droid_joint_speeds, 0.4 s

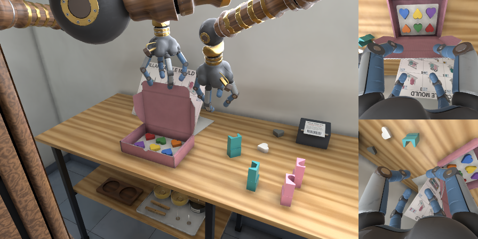R joints 62 100 -113 130 64 -57 -14, 600 -263 1028, 32 7 -95, -3 100 6, 63, tips 0 -41 179, 42 0 179, 0 41 179, -42 0 179. L joints 22 80 -86 106 79 -96 39, 604 -41 1082, 4 1 -100, -71 70 -2, 110, tips 0 65 179, 64 0 179, 0 -64 179, -64 0 179. Torso joints 428. Base. Camera -242 -589 1425, 76 45 -47, 48 -87 -4

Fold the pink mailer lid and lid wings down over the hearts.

[0.00, 0.00, 0.00, 0.00, 0.00, 0.00, 0.00, 0.68, 0.000, 0.000, 0.000, 0.000, 0.000, 0.000, 0.000, 0.000, 0.000, 0.000, 0.000, 0.000, -0.01, -0.17, -0.21, -0.12, -0.22, 0.17, -0.04, 0.44, 0.000, 0.000, 0.000, 0.000, 0.000, 0.000, 0.000, 0.000, 0.000, 0.000, 0.000, 0.000, 0.000, 0.000, 0.000, 0.000]
